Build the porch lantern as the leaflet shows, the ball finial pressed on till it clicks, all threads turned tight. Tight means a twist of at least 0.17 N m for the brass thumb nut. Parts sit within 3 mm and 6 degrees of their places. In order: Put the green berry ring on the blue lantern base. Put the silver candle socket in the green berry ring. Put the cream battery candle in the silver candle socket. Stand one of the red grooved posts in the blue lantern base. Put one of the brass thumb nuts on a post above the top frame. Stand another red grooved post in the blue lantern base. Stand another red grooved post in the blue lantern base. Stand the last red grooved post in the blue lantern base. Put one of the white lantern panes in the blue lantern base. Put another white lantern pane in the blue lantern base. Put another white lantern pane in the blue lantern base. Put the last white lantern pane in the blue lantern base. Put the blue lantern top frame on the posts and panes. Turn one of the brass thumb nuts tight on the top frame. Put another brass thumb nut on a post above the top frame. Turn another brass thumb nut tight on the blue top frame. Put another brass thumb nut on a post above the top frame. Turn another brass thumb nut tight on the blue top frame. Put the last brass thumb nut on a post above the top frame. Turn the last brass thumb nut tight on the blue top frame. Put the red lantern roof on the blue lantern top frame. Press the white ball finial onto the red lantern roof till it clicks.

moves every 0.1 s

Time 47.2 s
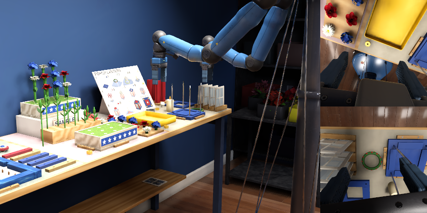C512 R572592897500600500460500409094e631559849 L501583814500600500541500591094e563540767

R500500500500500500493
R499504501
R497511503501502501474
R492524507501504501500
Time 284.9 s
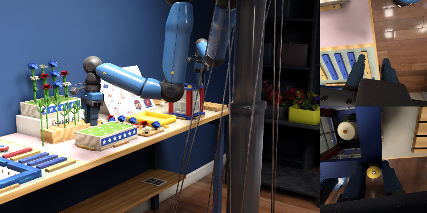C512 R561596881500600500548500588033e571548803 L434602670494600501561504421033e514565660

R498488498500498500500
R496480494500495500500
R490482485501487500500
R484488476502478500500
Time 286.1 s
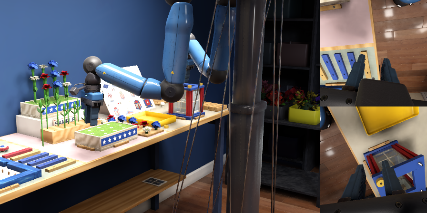C512 R531584838490598519424480562033e570564766 L434602670494600500561504421033e514565660

R467509453501455494500
R471519456498455492500
R479533464493457490500
R485545472490458489503
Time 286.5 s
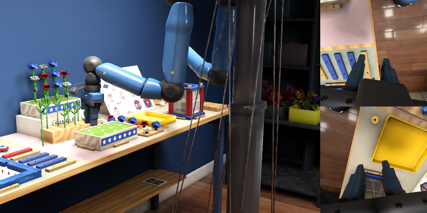C512 R521592821492599510401491509033e572565758 L434602670494600501561504421033e514565660

R486551476492457491500
R486552477496457495500
R487549478498460498500
R488544480499463499504
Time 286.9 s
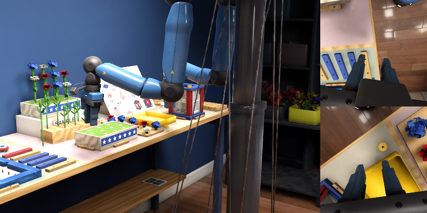C512 R515615811500600500415500448033e572565756 L434602670494600500561504421033e514565660

R490536484500469500500
R492528488500476501500
R495519492500484501500
R497512495500490500500
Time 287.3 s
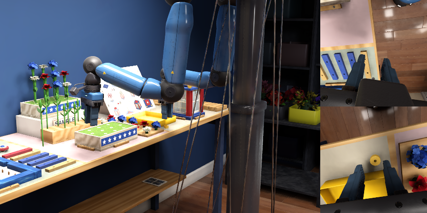C512 R511629805500600500442500419037e573565754 L434602670494600501561504421033e514565660

R498506498500495500500
hold
hold
hold
hold
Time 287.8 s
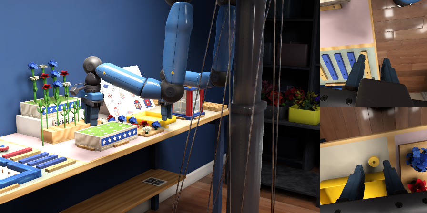C512 R511630805500600500444500417037e573565754 L434602670494600501561504421033e514565660

R500505501
R499510501
R498511501
R498508501
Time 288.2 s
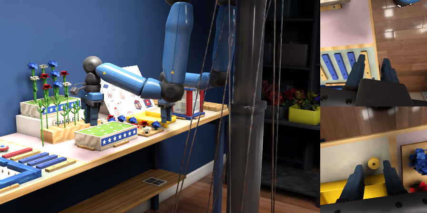C512 R510633805500600500444500417037e572565755 L434602670494600501561504421033e514565660

R499504501
R500501500
hold
hold
R500508499
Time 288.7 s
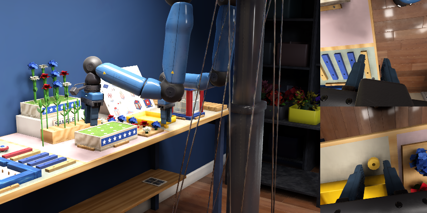C512 R510635805500600500444500417037e572565755 L434602670494600501561504421033e514565660

R501516499
R500516500
R500511500501500500463
R500506500
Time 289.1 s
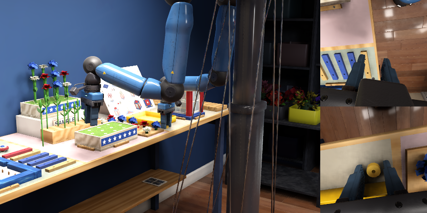C512 R510641805500600501444501417037e571565756 L434602670494600501561504421033e514565660

R500503500
hold
hold
hold
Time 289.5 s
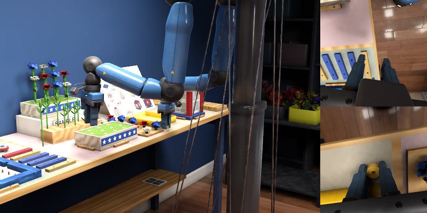C512 R510641805500600501444501417024e571565756 L434602670494600501561504421033e514565660

hold
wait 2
R508491501
R518483503
R531479507500498501500
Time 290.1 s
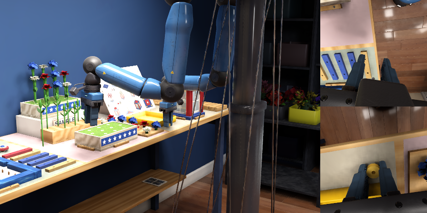C512 R514638806500600501444501417023e574565754 L434603670494600501561504421033e514565660

R538477511500493500500
R526472515500484499500
R509466519500474499500
R500460523500466499500
